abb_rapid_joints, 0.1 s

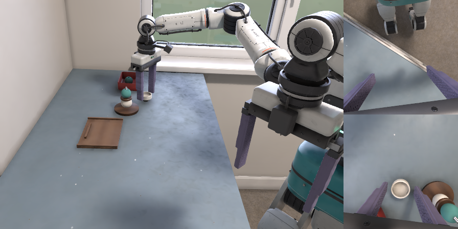R joints 55 124 -73 81 -69 80 -149, 133 -722 33, 0 -1 -100, 96 30 0, 66. L joints 117 -1 -82 80 -64 101 -95, 365 -74 193, 0 0 -100, 0 100 0, 128. Torso joints 215. Base. Camera 782 78 555, -61 -61 -51, -73 68 6
T_ROB_R: MoveAbsJ [54.7,124.0,-73.2,81.2,-69.3,80.1,-148.9], vmax, fine, tool0;
T_ROB_R: g_MoveTo 65.9;
T_ROB_L: MoveAbsJ [117.2,-1.0,-81.8,79.8,-64.0,101.4,-94.6], vmax, fine, tool0;
T_ROB_L: g_MoveTo 128.0;
Set_torso [215.2];
Set_base [0.0,0.0,0.0];

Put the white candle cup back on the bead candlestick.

T_ROB_R: MoveAbsJ [55.0,123.8,-74.4,81.6,-69.4,78.8,-148.8], vmax, fine, tool0;
Set_base [-0.1,0.0,0.0];
